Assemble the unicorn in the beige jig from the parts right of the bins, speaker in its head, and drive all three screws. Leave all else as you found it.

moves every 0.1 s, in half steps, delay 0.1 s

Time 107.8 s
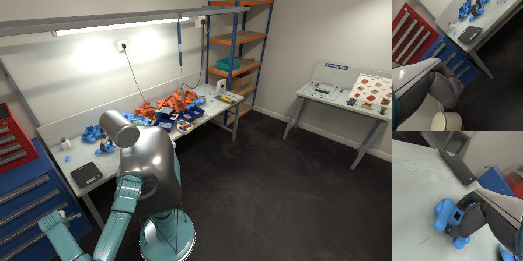C536 R302771557500600501450501413055t515512624i521581625m504583625e377710558 L333739368500600500570500429000t521456580i517453624m506457575e403713309

R504400496
R514398483
R527410464
R546434444
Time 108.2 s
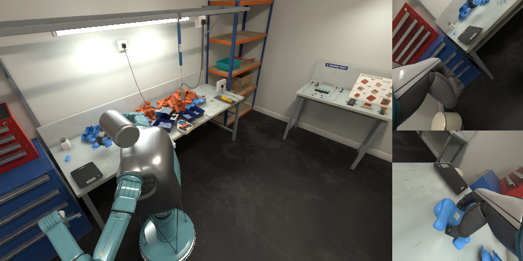C536 R304753554500600501450501413055t515512624i521581625m504583625e382701563 L333739368500600500570500429000t521456580i517453624m506457575e403713309

R557458427
R564474416e535342513 Le500500500
R567482412
R568484416
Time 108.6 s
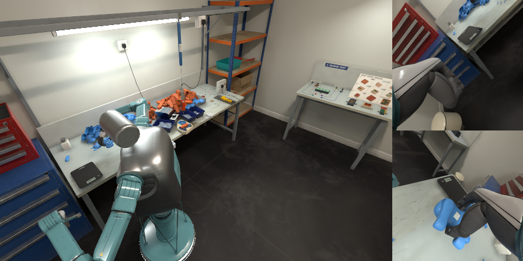C536 R317744538500600502450501413055t515512624i521581625m504583625e391676569 L333739368500600500570500429000t521456580i517453624m506457575e403713309

R566484418
R564484422
R557484429e514444483
R543488446e507458485
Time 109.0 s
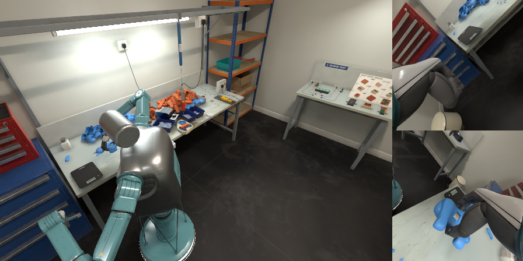C536 R331741521500600501450501413055t515512624i521581625m504583625e396657566 L333739368500600500570500429000t521456580i517453624m506457575e403713309

R527494464e503476490
R512498483e500488496
Re500498500
hold
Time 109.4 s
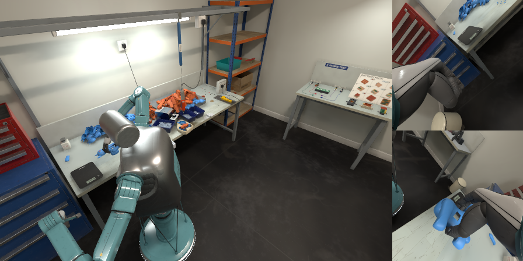C536 R336740514500600501450501413055t515512624i521581625m504583625e397650563 L333739368500600500570500429000t521456580i517453624m506457575e403713309

hold
hold
B499499497
B496494490
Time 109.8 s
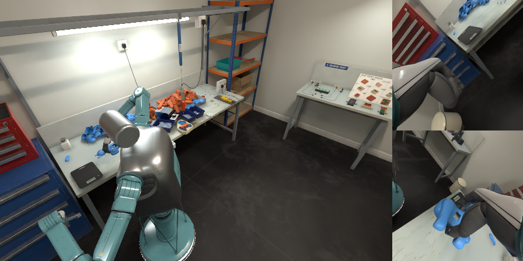C536 R336740514500600501450501413055t515512624i521581625m504583625e397651564 L333739368500600500570500429000t521456580i517453624m506457575e403713309

B492488480
R502500504 B488483470
B484478460
B481473451
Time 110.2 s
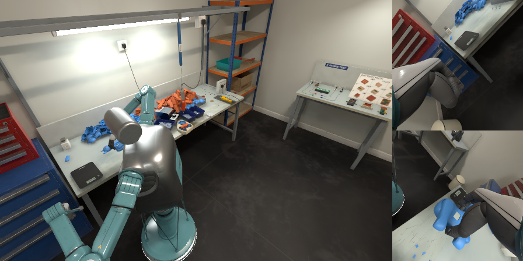C536 R345740527500600501444501417055t515512624i521581625m504583625e407651570 L331739381500600500565500424000t521456580i517453624m506457575e398713316

B477468443
B474465437
B472462431
B470460427
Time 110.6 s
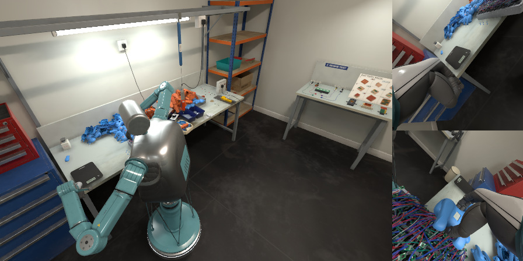C536 R372740557500600501430500429055t515512624i521581625m504583625e439651587 L332739416500600500550500413000t521456580i517453624m506457575e387713338

B468459424
B467458422
B468458422
B469459424
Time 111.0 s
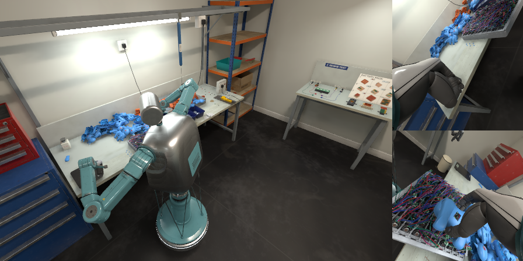C536 R415740588500600500415500447055t515512624i521581625m504583625e486651601 L343739460500600500528500404000t521456580i517453624m506457575e378713370

B470461426
B471463430
B474465436
B477468444
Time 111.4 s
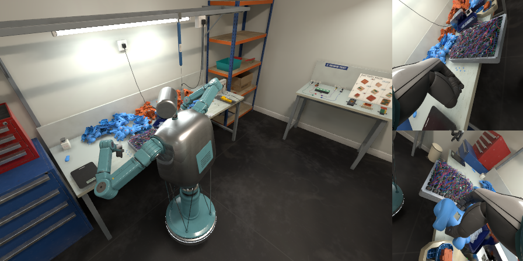C536 R461740606500600500406500467055t515512624i521581625m504583625e534651603 L362739497500600500506500400000t521456580i517453624m506457575e376713403

B480473451
B484478460
B488483469
B492489479
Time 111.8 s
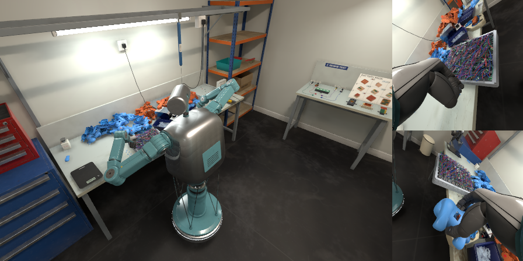C536 R492740612500600500402500481055t515512624i521581625m504583625e566651599 L379739519500600500492500400000t521456580i517453624m506457575e379713426

B497494489
B500495498
R498500500t504534492i500477496m499488498 B502489501
B503479500
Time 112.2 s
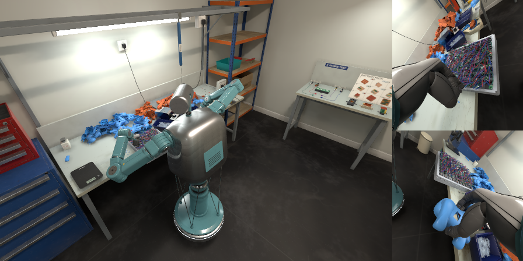C536 R498739614500600500401501484055t515512624i521581625m504583625e575651597 L383739523500600500489500401000t521456580i517453624m506457575e381713432

B504467499
B506457499
B507450499
B508444499
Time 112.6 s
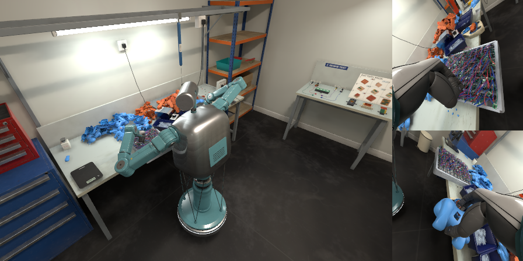C536 R509740629501600501401501484055t516512624i521581625m504583625e586651613 L394739539500600500489500401000t521456580i517453624m506457575e392713447

B508439500
B508436500
B509435499
B509436499
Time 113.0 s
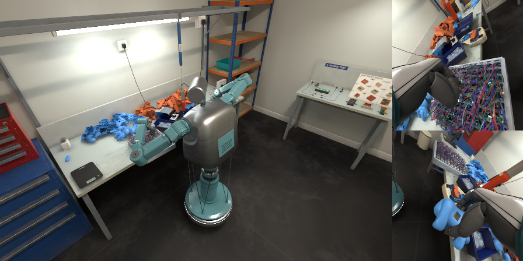C536 R526740652500600500401501484055t516512624i521581625m504583625e603651635 L411739562500600500489500401000t521456580i517453624m506457575e409713470

B508439499
B507444499
B507451499
B506459500
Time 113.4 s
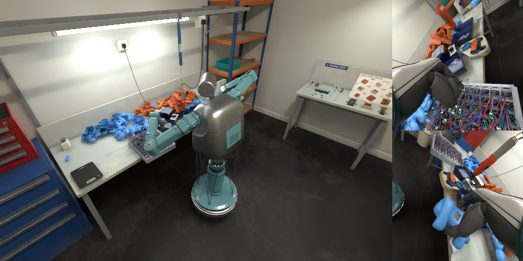C536 R542740672500600500401500484055t516512624i521581625m504583625e619651655 L426739583500600500488500401000t521456580i517453624m506457575e424713491

B505468500
Rt502534492 B503477500
B501488500
hold
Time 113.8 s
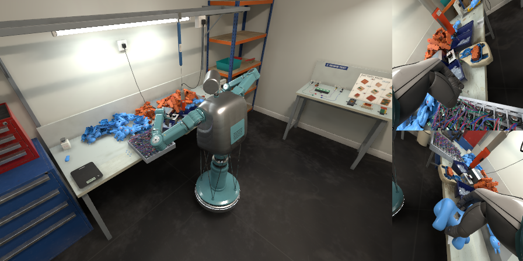C536 R548740681500600500401500484055t516512624i521581625m504583625e625651663 L433739591500600500488500401000t521456580i517453624m506457575e430713499

hold
hold
hold
hold
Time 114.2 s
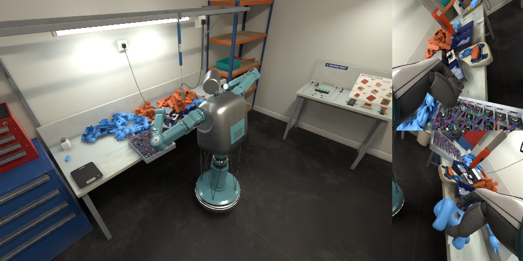C536 R548740681500600500401500484055t515512624i521581625m504583625e625651664 L433739591500600500488500401000t521456580i517453624m506457575e431713499

hold
hold
Lt500499502i499496501
Lt499502518i498483504m500499510
Lt496519538i499462504m499487533
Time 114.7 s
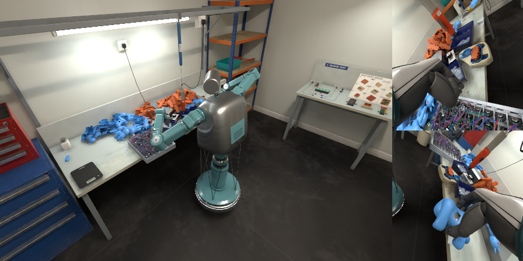C536 R548740681500600500401501484055t515512624i521581625m504583625e625651664 L433739591500600500488500401000t520456584i517450625m506457576e431713499

Lt493542541i502454502m498458548
Rt501534492m500488498 Lt496552525i504462498m498446539
Lt498540507i502476496m499456518
Lt501518499i503488497
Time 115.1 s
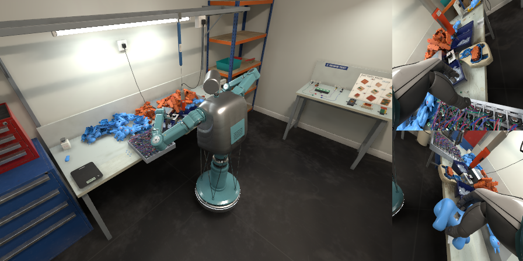C536 R548740681500600500401501484055t514512624i521581625m504583625e625651664 L433739591500600500488500401083t515504625i519405627m504408626e431713499

Lt501507499i502489497m500486499
Lt500504499
hold
hold
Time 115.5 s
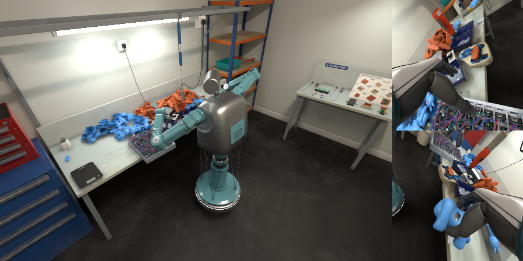C536 R548740681500600500401501484055t514512624i521581625m504584625e625651664 L433739591500600500488500401096t515512623i521395625m504395625e431713499

Re504510500
Re514520497
Re520526496
Re522534496
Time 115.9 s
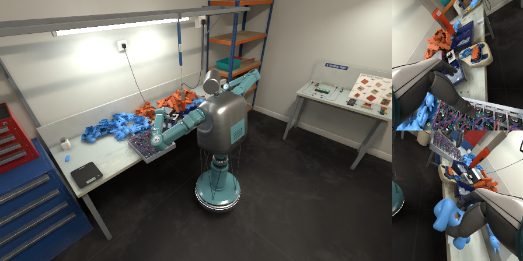C536 R548740681500600500401500484055t514512624i521581625m504584625e627653664 L433739591500600500488500401096t515513623i521394624m504394625e431713499

Re522536496
Re516534498
Re514532497
Re516532496
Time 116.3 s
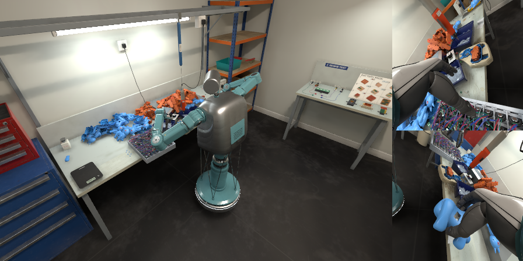C536 R548740681500600500401500484055t514512624i521581625m504584625e632662663 L433739591500600500488500401096t515513623i521394624m504394625e431713499

Re512532497
Re510530497
R479506488500506498500
R447514469500512498500
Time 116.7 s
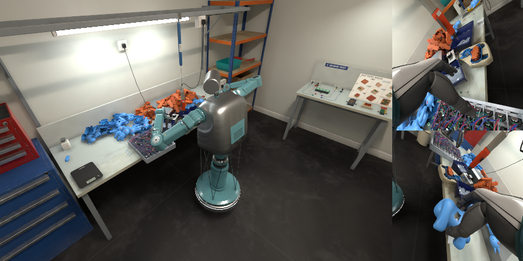C536 R548740680501600500401501485055t514512624i521581625m504584625e634667662 L433739591500600500488500401096t515513623i521394624m504394625e431713499

R422518454500518500500t504534492
R409520447498522500500
R405522447498524500500
R403522447500526502500e417624546
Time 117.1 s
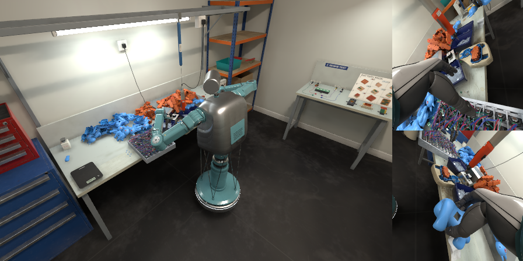C536 R531744670502600499400502498055t515512624i521581625m504583625e627680671 L433739591500600500488500401096t515513623i521394624m504394625e431713499

R403520447500526502500e398620536
R401520446500526502500
R401522446500526500500
R403522445500524500500
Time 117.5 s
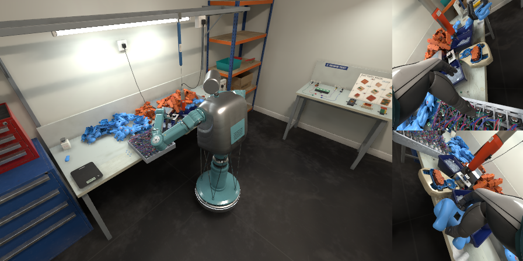C536 R510749659501600498401502517055t515512624i521581625m504583625e606706679 L433739591500600500488500401096t515513623i521394624m504394625e431713499

R403522443500524500500
R403522443500524500500
R403522443500524500500
R403520445500522502500e380536454
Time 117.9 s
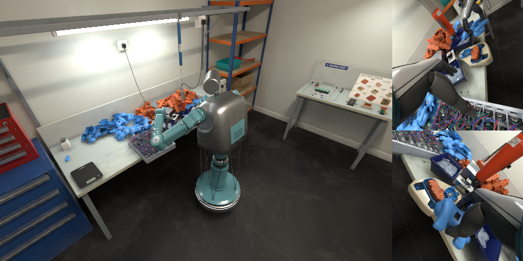C536 R490754647502600498406503535055t515512624i521581625m504583625e577725675 L433739591500600500488500401096t515513623i521394624m504394625e431713499

R407520445500522502500e390524451
R411520447500522500500
R430518459500516500500
R453512471500510502500
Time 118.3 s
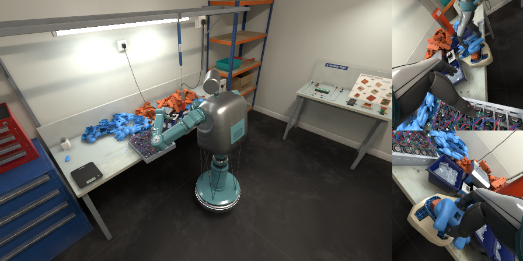C536 R470758636502600497413503550055t515512624i521581625m504583625e552731664 L433739591500600500488500401096t515513623i521394624m504394625e431713499

R475506486500506502500
hold
hold
hold
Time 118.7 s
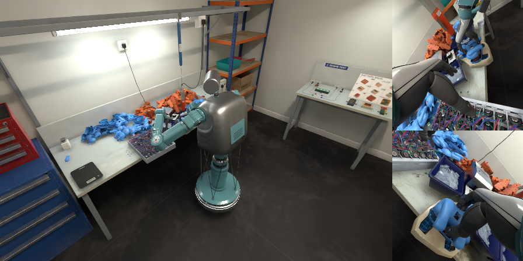C536 R465759633501600497415502553055t515512624i521581625m504583625e545732659 L433739591500600500488500401096t515513623i521394624m504394625e431713499

hold
R500516502
R498532504500502502500
R498532502
R500520498
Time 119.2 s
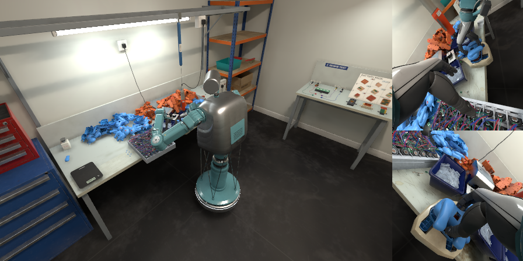C536 R465762634500600497416502553055t515512624i521581625m504583625e547733659 L433739591500600500488500401096t515513623i521394624m504394625e431713499

R500514498
R500512498
hold
hold
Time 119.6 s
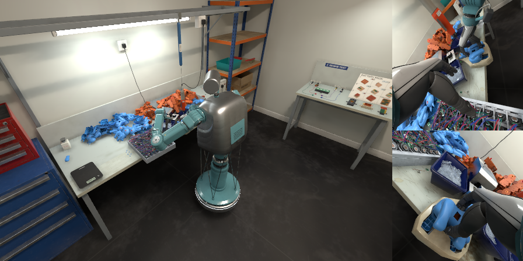C536 R465766633500600497416502554055t515512624i521581625m504583625e548734658 L433739591500600500488500401096t515513623i521394624m504394625e431713499

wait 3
R500498500
R500494500
hold
R500498498
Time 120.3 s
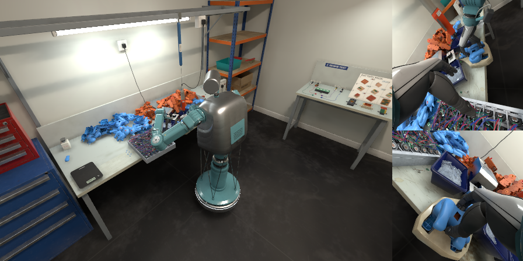C536 R465766633500600497416502554055t515512624i521581625m504583625e547734658 L433739591500600500488500401096t515513623i521394624m504394625e431713499

R500504498
R500506500
R500506500
R502502500
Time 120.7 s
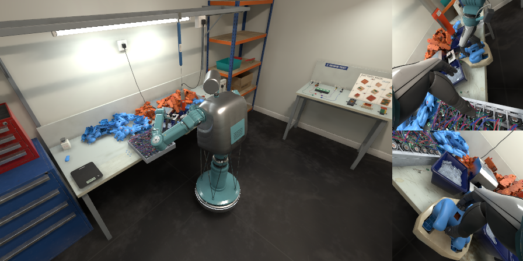C536 R465766633500600497416502554055t515512624i521581625m504583625e548734658 L433739591500600500488500401096t515513623i521394624m504394625e431713499

hold
hold
hold
R500508500
R500514500
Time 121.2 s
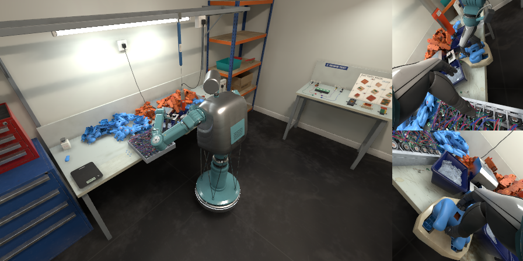C536 R465766633500600497416501554055t515512624i521581625m504583625e548735658 L433739591500600500488500401096t515513623i521394624m504394625e431713499

R500520500498500498500
R500526500
R502530500
R504534500
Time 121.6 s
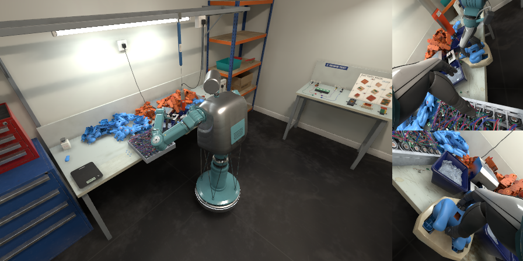C536 R465767633499600497416501554055t514511624i521580625m504583625e548735657 L433739591500600500488500401096t515513623i521394624m504394625e431713499

R504534500
hold
R504522498
R504510498e499498506
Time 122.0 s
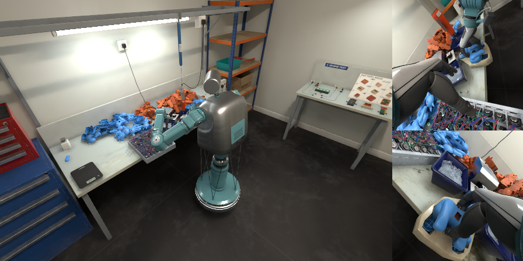C536 R465767633499600497416501554055t514511624i521580625m504582625e548735657 L433739591500600500488500401096t515513623i521394624m504394625e431713499

R504502498
R504492498
R502484498
R500480500
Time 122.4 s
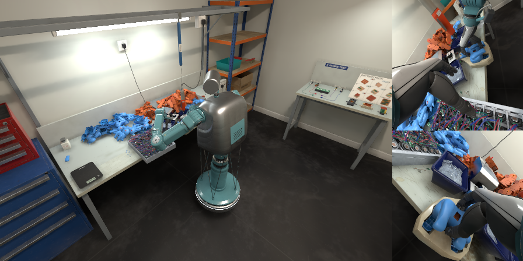C536 R465766633501600496416502554055t515511624i521580625m504583625e547734659 L433739591500600500488500401096t515513623i521394624m504394625e430713499

hold
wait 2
R500498500
hold
hold
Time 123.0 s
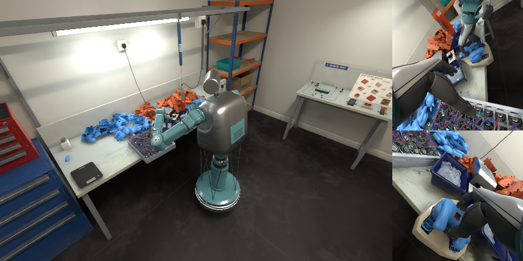C536 R465764633501600496416502554055t515511624i521580625m504583625e547734659 L433739591500600500488500401096t515513623i521394624m504394625e431713499

hold
R498508502502498500500
R498514502
R500514500
R500508500
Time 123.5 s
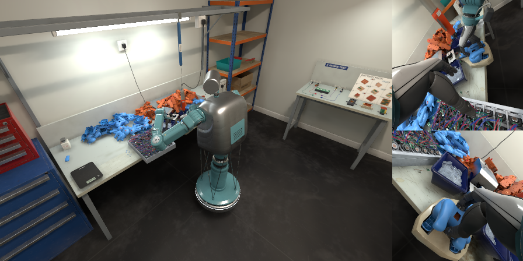C536 R465766633501600497415502553055t515511624i521580625m504583625e547734659 L433739591500600500488500401096t515513623i521394624m504394625e431713499

hold
hold
hold
Rt501518498i500489499m500494499 L501504514508492497500t500495501i500505501m500506500
R500498500t501500500i500499500m500499500 L501508528517486492500
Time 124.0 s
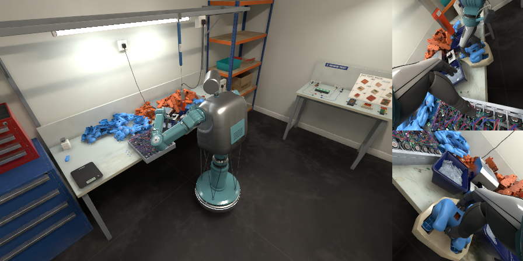C536 R465767633501600497415502553055t515511624i521580625m504583625e547734658 L433739591500600501489501401096t515512623i521394624m504394625e431713499

Rt500499500i500501500m500501500 L502512538523480490500t500495501i500505501
Rt500499500i500502500m500502500 L504514543525478488500t500493500i500506500m500506500
Rt500499500i500502500m500503500 L504514543525476488500t500493500
Rt500498500i500503500m500503500 L502514544525476488500t500494500i500505500m500505500
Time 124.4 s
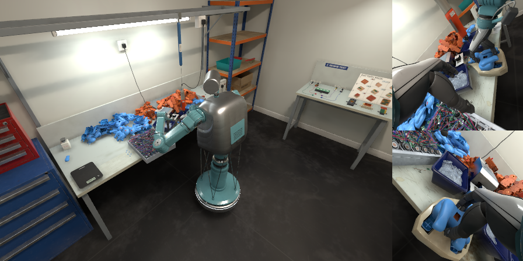C536 R465766633501600497415502553060t515508624i521582625m504584625e547734658 L434742600507598518504517402087t515504624i521403625m504402625e434718499

Rt500493500i500508500m500508500 L504514545527476489500t500494500i500505500m500505500
R500496500i500508500 L504514545527478491500t500493500i500505500m500505500
R500474500t500496500m500504500 L506514545527478491500t500494500i501505500m500505500
R504452498500500502500 L506514545525476488500t500494500i501505500m500505500
